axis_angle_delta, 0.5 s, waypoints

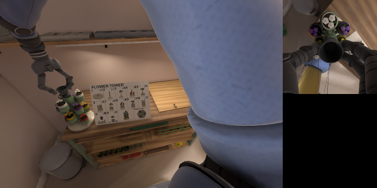R 746 192 313, 1 0 -100, 48 -88 1, 51, tips 0 -37 177, 15 36 178, -15 36 178. Base. Head -25 39. Camera 134 -37 647, 70 -33 -63, -42 -91 0

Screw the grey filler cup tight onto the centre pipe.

position: 0.0 -0.1 -0.1; rotation: 0.00 0.00 1.00 29.2; gripper: 5.0; thumb: 0.0 0.0 0.0; index: 0.0 0.1 0.0; middle: 0.0 0.0 0.0
base: 0.0 0.0 0.0
head: 0.1 0.0
